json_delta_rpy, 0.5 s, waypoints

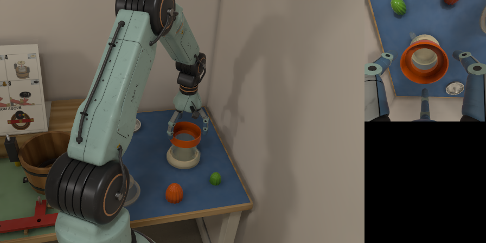R 406 -311 144, 0 0 -100, 47 88 0, 124, tips 0 -70 147, 61 35 147, -61 34 147. Base. Camera -492 -40 879, 77 -22 -60, -23 -97 6

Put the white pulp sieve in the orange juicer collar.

{"arm": {"position": {"x": 25.9, "y": 20.8, "z": 19.9}, "grip": 0.66, "thumb": {"thumb_x": 0.0, "thumb_y": 13.4, "thumb_z": 0.1}, "index": {"index_x": -14.8, "index_y": -8.5, "index_z": 0.0}, "middle": {"middle_x": 16.2, "middle_y": -9.0, "middle_z": 0.0}}, "base": {"forward": 0.1, "left": 0.0, "turn_left": 0.0}}
